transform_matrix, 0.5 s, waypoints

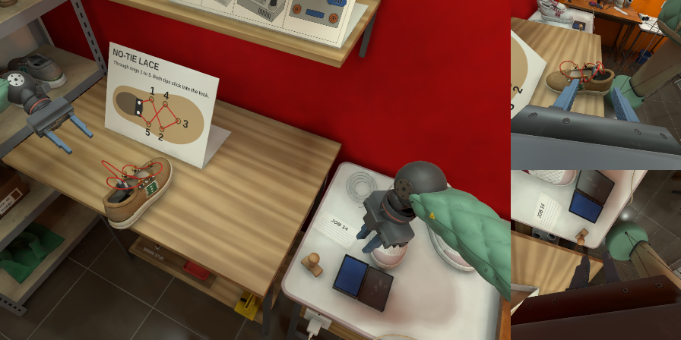R 570 -431 196, -11 24 -96, -90 -44 0, 24. L 680 349 209, -30 -82 -50, -94 34 0, 60. Base. Camera 151 -287 928, 60 16 -79, 24 -97 -1
right matrix: 0.427 -0.897 -0.114 0.570 -0.865 -0.442 0.237 -0.431 -0.263 -0.002 -0.965 0.196; gripper: 0.024
left matrix: -0.171 -0.940 -0.297 0.680 -0.466 0.342 -0.816 0.349 0.868 -0.001 -0.496 0.209; gripper: 0.060
base: 0.000 0.000 0.000

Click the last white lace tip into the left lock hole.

done
